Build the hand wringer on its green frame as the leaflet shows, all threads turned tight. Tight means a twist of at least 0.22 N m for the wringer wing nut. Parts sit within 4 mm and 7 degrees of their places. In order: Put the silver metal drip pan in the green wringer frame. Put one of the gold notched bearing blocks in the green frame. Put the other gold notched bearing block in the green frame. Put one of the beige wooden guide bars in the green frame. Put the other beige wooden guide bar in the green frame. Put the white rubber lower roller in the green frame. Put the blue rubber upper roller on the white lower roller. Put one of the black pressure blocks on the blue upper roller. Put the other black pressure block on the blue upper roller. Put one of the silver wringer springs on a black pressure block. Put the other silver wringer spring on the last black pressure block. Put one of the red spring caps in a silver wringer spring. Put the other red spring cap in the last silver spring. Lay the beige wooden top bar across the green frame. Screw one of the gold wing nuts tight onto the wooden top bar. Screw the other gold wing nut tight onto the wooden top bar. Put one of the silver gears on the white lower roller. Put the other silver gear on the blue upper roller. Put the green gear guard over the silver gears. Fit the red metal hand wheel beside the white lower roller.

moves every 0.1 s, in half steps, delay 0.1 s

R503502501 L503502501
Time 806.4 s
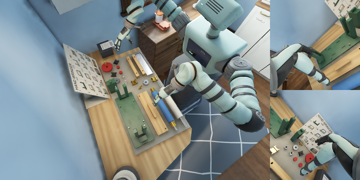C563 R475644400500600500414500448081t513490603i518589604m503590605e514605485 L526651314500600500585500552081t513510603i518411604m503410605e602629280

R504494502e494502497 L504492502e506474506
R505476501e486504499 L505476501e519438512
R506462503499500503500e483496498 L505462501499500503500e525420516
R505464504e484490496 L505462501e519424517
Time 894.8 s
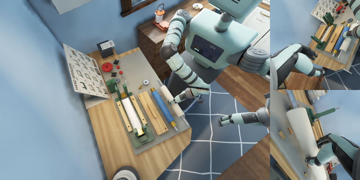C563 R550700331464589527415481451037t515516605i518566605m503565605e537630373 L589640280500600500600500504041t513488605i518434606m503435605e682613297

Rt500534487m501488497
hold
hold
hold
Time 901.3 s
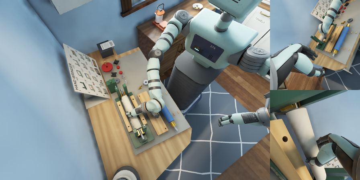C563 R482700312460586533415478453037t513516605i518566605m504566606e522649381 L589640280500600500600500504041t513488605i518434606m503435605e682612297

Rt500498500i500501500m500501500
Rt500498500i500502500m500502500
Rt500498500i500502500m500502500
Rt500491499i500507499m500507499
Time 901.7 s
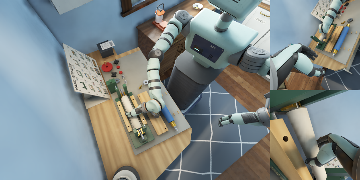C563 R482701312460586533415478453042t513514605i518569605m504568606e522649381 L589640280500600500600500504041t513488605i518434606m503435605e682612297

Rt500493500i499506500
Rt500495500i499503500m500503500
Ri499498500m500499500
R502488503i500496500m500497500
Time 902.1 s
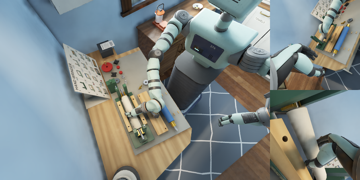C563 R482701312460586533415478453054t513509605i518575605m504574605e522649381 L589640280500600500600500504041t513488605i518434606m503435605e682612297

R502464503
R506448506499502498500m500499500
R514448508496502498500
R539466512492500491500
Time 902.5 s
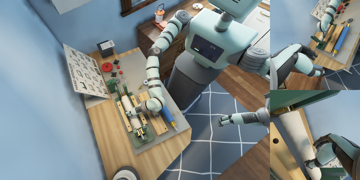C563 R483694312461586532414478453052t513507605i518572605m504571605e520645382 L589640280500600500600500504041t513488605i518434606m503435605e682612297

R572490521486500483500e468472525
R592506528483502478500e470478524
R599512529482502476500e479486519
R604514528482502476500
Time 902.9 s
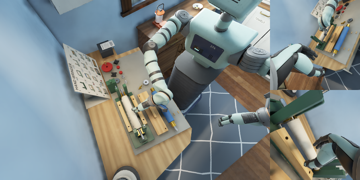C563 R497690315470593523412483455052t513507605i518571605m504572605e513640388 L589640280500600500600500504041t513488605i518434606m503435605e682613297

R604514528482502476500
R602516529481502474500
R601520528481500474500
R585528523485500478500
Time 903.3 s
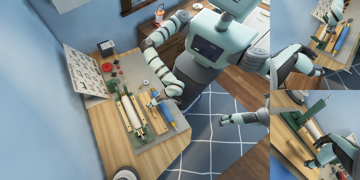C563 R521693321488599509410492457052t513507605i518571605m504572605e510639391 L590640280500600500600500504041t513488605i518434606m503435605e682612297

R560540516491502484500
R536538511494502490500
hold
R502506503
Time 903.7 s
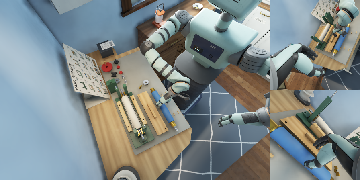C563 R535700324499600500409499458052t513507605i518571605m504572605e510643391 L590640280500600500600500504041t513488605i518434606m503435605e682612297

hold
hold
R501524502
R501546502
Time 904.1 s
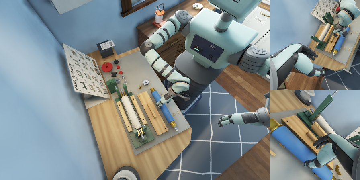C563 R535701324500600500409500458052t513507605i518571605m504572605e510643391 L589640280500600500600500504041t513488605i518434606m503435605e682612297

R501544502
R501530502
R501516502
hold
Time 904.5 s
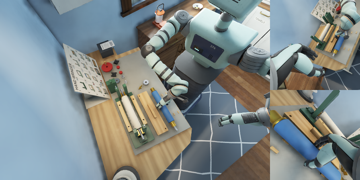C563 R535709324500600500409500458052t513507605i518571605m504572605e511649391 L589640280500600500600500504041t513488605i518434606m503435605e682612297

R499502503
Rt500502500i500497500m500497500
Rt500504500i500495500m500495500
Ri500495500m500495500
Rt500504500i500495500m500495500
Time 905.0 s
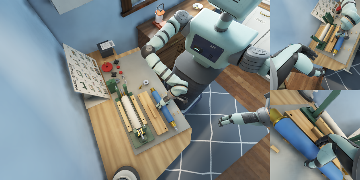C563 R535710324500600500409500458049t513508605i518569605m504569605e511649391 L589640280500600500600500504041t513488605i518434606m503435605e682612297

Rt500504500i500499500m500499500
Rt500504500i500501500
Rt499504500i500501500m500501500
Rt499504500
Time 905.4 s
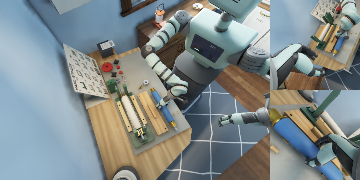C563 R535710324500600500409500458042t513513605i518567605m504567606e511649391 L589640280500600500600500504041t513488605i518434606m503435605e682612297

Rt500501500
Rt501511498i500492499m500494499
Rt502523494i499483497m500490497
Rt503533489i499477495m500486496
hold
R500494504t503533489i500477495m500486497
R500484504
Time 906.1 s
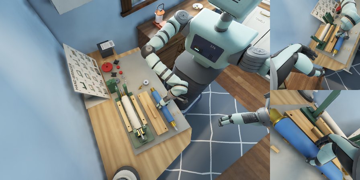C563 R535710324500600500409500458037t513516604i517566605m504566605e511649391 L589640280500600500600500504041t513488605i518434606m503435605e682612297

R501468502t503533488
R501456502m500487496
R502446503
R502450503
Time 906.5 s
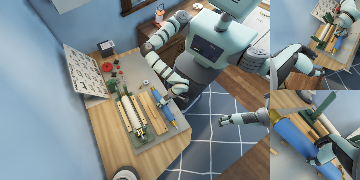C563 R535703324500600500409500458037t513516605i519565606m504566606e511645391 L589640280500600500600500504041t513488605i518434606m503435605e682612297

R501470502
hold
hold
hold
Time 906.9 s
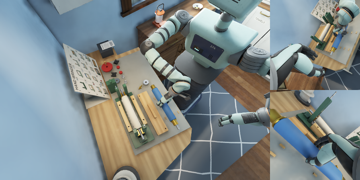C563 R535699324500600500409500458037t513516605i519565606m503566606e510641391 L589640280500600500600500504041t513488605i518434606m503435605e682612297

R487466501
R470434496
R460416495
R458412494
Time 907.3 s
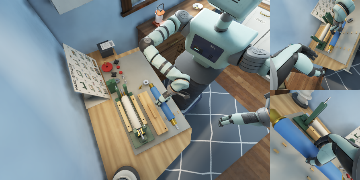C563 R531690323500600500409500458037t513516605i519565606m503566606e509637392 L589640280500600500600500504041t513488605i518434606m503435605e682612297

R458410494
R457408493
R454410492e497464511
R449414492e497474511
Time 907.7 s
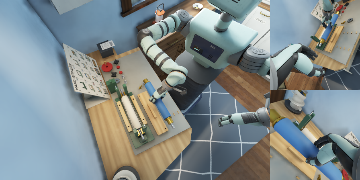C563 R521670320500600500409500458037t513516605i519565606m503566606e506627396 L589640280500600500600500504041t513488605i518434606m503435605e682612297

R442418492e501470506
R437424490e505470501
R426440487e504486500
R418460485e506496494
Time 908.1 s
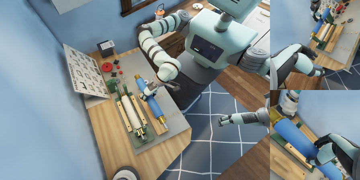C563 R507654317501600500409501458037t513516605i519565606m503566606e506622398 L589640280500600500600500504041t513488605i518434606m503435605e682613297

R410486484
R409506483499502503500
R423532486
R445550492
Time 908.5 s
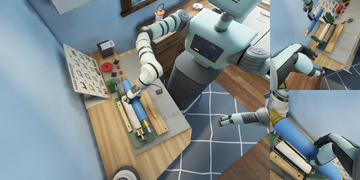C563 R487653312501600501409501459037t513516605i519565606m503566606e507624396 L589640280500600500600500504041t513488605i518434606m503435605e682612298

R471556498
R492552502
R502530503
Rt504534487i498478494
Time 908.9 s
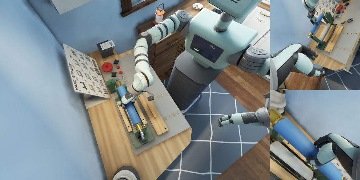C563 R481665311500600501409500459037t513516605i519565606m503566606e506631396 L589640280500600500600500504041t513488605i518434606m503435605e682612298

R505496504
R503496505
hold
hold
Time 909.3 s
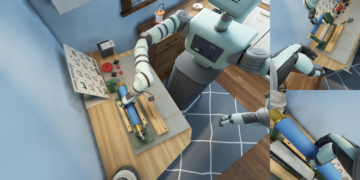C563 R482665311500600500409500459037t514516605i517565606m503565605e506632396 L589640280500600500600500504041t513488605i518434606m503435605e682612298

hold
R504494507
hold
hold
R500494504
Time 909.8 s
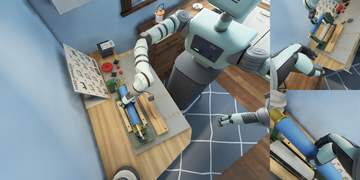C563 R482665311500600500409500459037t514516605i517565606m503565605e506632396 L589640280500600500600500504041t513488605i518434606m503435605e682612298

hold
R503496505500498500500t502533488
R503500505500494500500
R501504506500494500500
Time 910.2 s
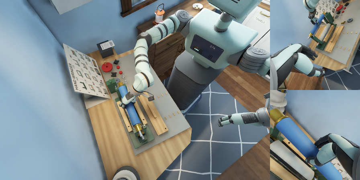C563 R482666311500600501409500458037t514516605i517565606m503565605e506632396 L589640280500600500600500504041t513488605i518434606m503435605e682612298

R501508506500494500500
R503510505
R503510505t501533488
R502522503
